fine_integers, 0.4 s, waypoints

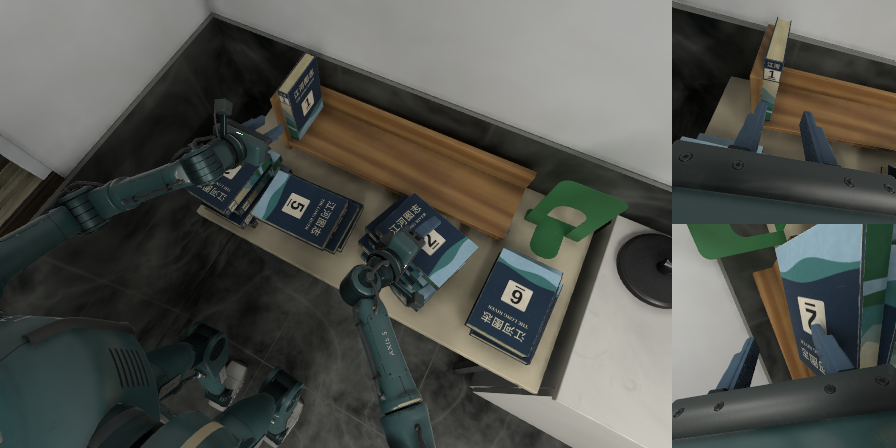R 580 -326 924, 86 -28 -42, -40 13 -91, 62. L 630 74 989, 87 -1 -50, -1 -100 0, 40. Base. Camera 262 -346 1695, 30 23 -92, 48 -88 -7
58026,-32570,92445,-13035,17997,-11451,6182,62986,7443,98886,27148,-191,15740,3982,0,0,0

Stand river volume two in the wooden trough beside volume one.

58066,-32567,91798,-13068,17943,-11420,6182,62994,7438,98897,27144,-193,15744,3982,-7,4,0
